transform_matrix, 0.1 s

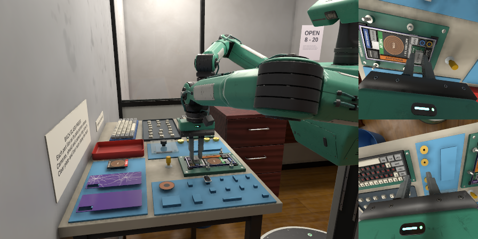R 458 -236 117, 0 0 -100, -2 100 0, 36. L 541 -13 38, 0 1 -100, 100 2 0, 17. Base. Camera 692 735 377, -12 -95 -27, -99 13 -1
right matrix: -1.000 -0.020 -0.001 0.458 -0.020 1.000 0.003 -0.236 0.001 0.003 -1.000 0.117; gripper: 0.036
left matrix: -0.020 1.000 0.005 0.541 1.000 0.020 0.006 -0.013 0.006 0.005 -1.000 0.038; gripper: 0.017
base: 0.000 0.000 0.000

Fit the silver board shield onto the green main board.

right matrix: -1.000 -0.020 -0.001 0.459 -0.020 1.000 0.002 -0.236 0.000 0.002 -1.000 0.117
left matrix: -0.020 1.000 0.004 0.541 1.000 0.020 0.004 -0.013 0.004 0.005 -1.000 0.034; gripper: 0.015
